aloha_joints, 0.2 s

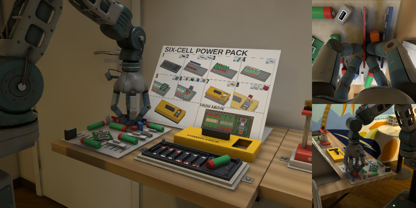R joints 16 8 20 105 0 54 40, 564 -200 831, 0 0 -100, 44 -90 0, 21, tips 0 -20 157, 20 0 158, 0 20 157, -20 0 157. Torso joints 485. Base. Camera -248 -485 1095, 94 23 -24, 24 -97 2
[0.285, 0.136, 0.355, 1.840, -0.002, 0.951, 0.694, 0.13, 0.000, -0.020, 0.157, 0.020, 0.000, 0.158, 0.000, 0.020, 0.157, -0.020, 0.000, 0.157, 0.485, 0.000, 0.000, 0.000]

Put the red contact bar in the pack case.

[0.285, 0.136, 0.354, 1.842, -0.002, 0.948, 0.694, 0.11, 0.000, -0.017, 0.157, 0.017, 0.000, 0.158, 0.000, 0.017, 0.157, -0.017, 0.000, 0.157, 0.486, 0.000, 0.000, 0.000]
